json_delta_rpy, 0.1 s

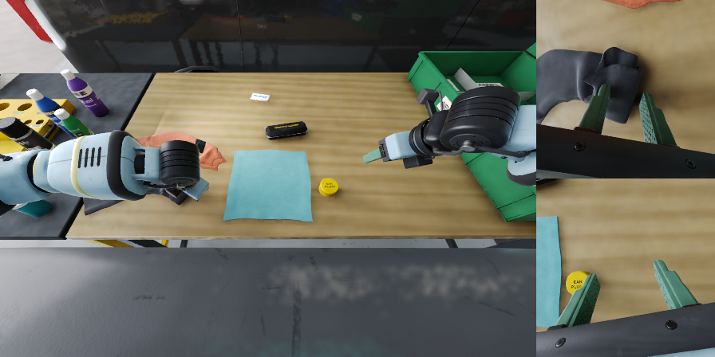R 468 -287 140, 42 7 -91, 18 -98 1, 65. L 432 236 35, 25 33 -91, -44 -80 -41, 36. Base. Head 0 58. Camera 163 0 519, 53 0 -85, 0 -100 0

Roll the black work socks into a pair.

{"left": {"position": {"x": 0.2, "y": 1.8, "z": -3.7}, "rotation": {"roll": -0.4, "pitch": 0.4, "yaw": -0.1}, "grip": 0.30}}
